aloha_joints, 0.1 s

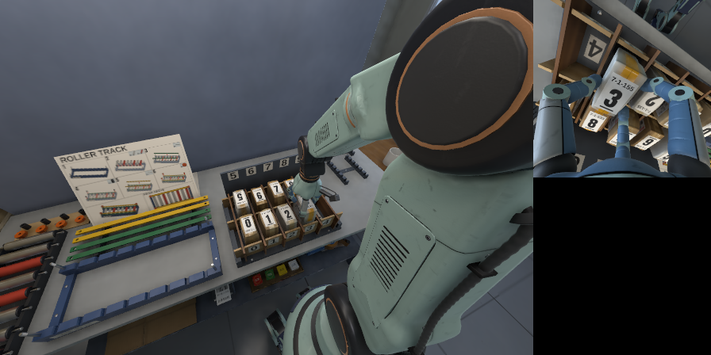R joints 22 0 133 1 39 -102, 284 -125 995, -2 -3 -100, 18 98 -3, 56, tips 0 -40 147, 27 19 145, -28 19 145. Torso joints 278. Base. Head -30 47. Camera 41 170 1528, 58 -34 -74, -51 -86 0
[0.380, 0.007, 2.328, 0.026, 0.686, -1.784, 0.39, 0.000, -0.040, 0.147, 0.027, 0.019, 0.145, -0.028, 0.019, 0.145, 0.278, 0.000, 0.000, 0.000, -0.531, 0.828]

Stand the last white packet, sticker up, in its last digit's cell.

[0.376, 0.042, 2.354, 0.025, 0.615, -1.780, 0.29, 0.000, -0.028, 0.144, 0.021, 0.012, 0.143, -0.022, 0.012, 0.143, 0.279, 0.000, 0.000, 0.000, -0.531, 0.826]
